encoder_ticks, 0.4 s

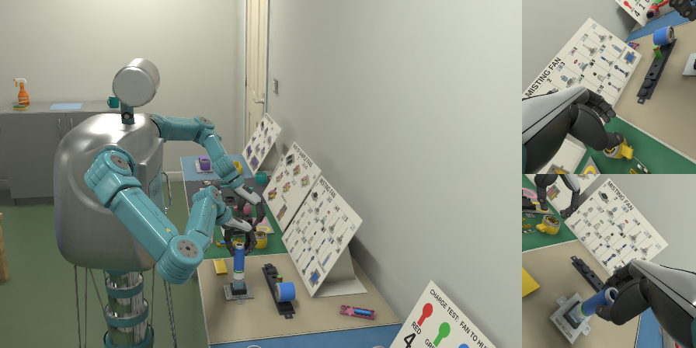R joints 55 36 -74 130 26 -86 63, 389 -69 154, 0 0 -100, 94 35 0, 25, tips 15 27 124, 23 67 125, 5 67 125. L joints 74 60 -96 129 31 -60 69, 421 200 134, 0 0 -100, -97 26 0, 30, tips 15 -24 125, 23 -69 125, 7 -69 125. Torso joints 364. Base. Camera 440 -1494 920, 1 94 -34, 100 0 2
2673,2452,1204,3529,2345,1066,2768,25,15,27,124,23,67,125,5,67,125,2894,2735,951,3510,2404,1360,2837,30,15,-24,125,23,-69,125,7,-69,125,364,0,0,2048

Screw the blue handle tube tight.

2637,2319,1205,3493,2223,783,3023,10,19,59,111,22,50,119,5,53,119,2893,2733,950,3510,2403,1359,2838,31,16,-24,125,23,-69,125,7,-70,125,364,0,0,2048
